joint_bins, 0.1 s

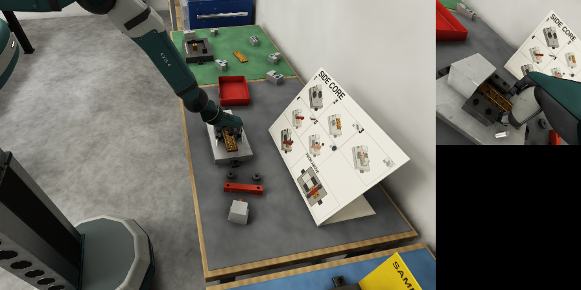R joints 2 85 70 -13 5, 702 -6 47, 2 5 -100, 99 -10 1, 21, tips 16 20 124, 16 69 125, 6 44 66. Torso joints 936. Base. Camera 469 -642 710, 19 67 -72, 96 -28 0

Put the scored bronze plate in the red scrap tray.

128 128 128 128 128 17 128 128 128 128 128 128 128 128 127 128 128 128 128
